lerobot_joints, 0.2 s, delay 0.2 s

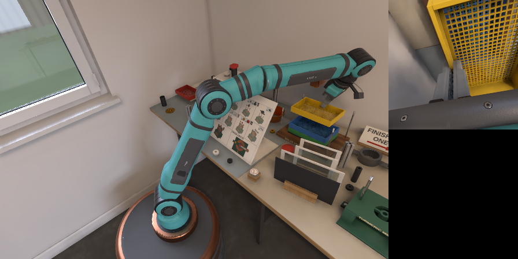R joints 22 24 68 18 96 -117, 834 -243 170, -2 34 -94, -100 -8 0, 3. Base. Camera -32 -697 754, 33 73 -60, 85 -51 -15
{"j1.pos": 22.2, "j2.pos": 24.4, "j3.pos": 67.9, "j4.pos": 17.8, "j5.pos": 96.2, "j6.pos": -116.6, "grip.pos": 3, "forward.pos": 0.0, "left.pos": 0.0, "turn_left.pos": 0.0}

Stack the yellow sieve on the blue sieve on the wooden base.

{"j1.pos": 22.2, "j2.pos": 24.5, "j3.pos": 69.9, "j4.pos": 18.1, "j5.pos": 94.2, "j6.pos": -117.2, "grip.pos": 3, "forward.pos": -0.1, "left.pos": -0.2, "turn_left.pos": 0.0}
